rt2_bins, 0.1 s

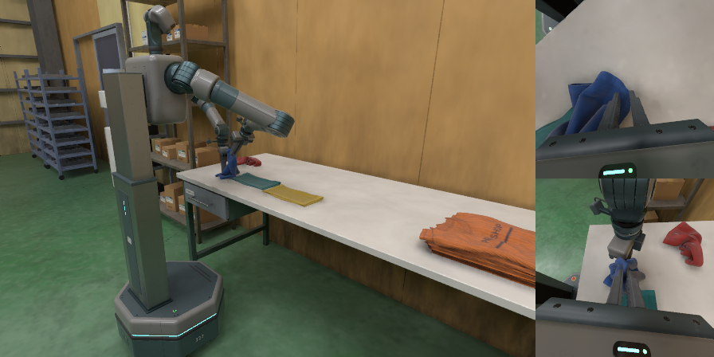R 450 -27 954, 0 67 -74, 99 -12 -11, 9. L 458 82 816, 0 0 -100, 41 91 0, 22. Base. Camera -644 -1474 1356, 66 69 -30, 72 -69 -1

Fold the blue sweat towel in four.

0 128 128 128 128 128 128 245 128 127 128 128 128 128 218 128 128 128
